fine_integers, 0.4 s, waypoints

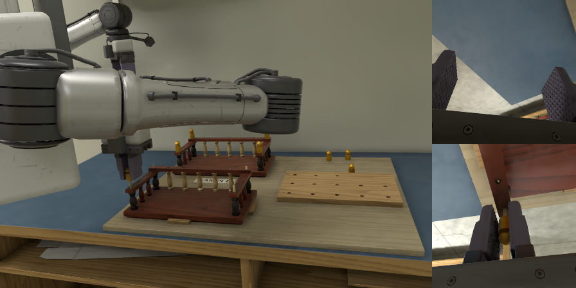R 211 30 111, 0 0 -100, 71 -70 0, 14. L 321 404 292, 0 0 -100, 0 -100 0, 94. Base. Camera 24 -777 379, 43 86 -26, 88 -46 -8
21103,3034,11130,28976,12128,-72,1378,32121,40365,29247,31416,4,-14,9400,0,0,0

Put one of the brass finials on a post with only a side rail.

21100,3064,9975,28977,12129,-51,29,32126,40372,29254,31417,3,-13,9400,7,2,-6
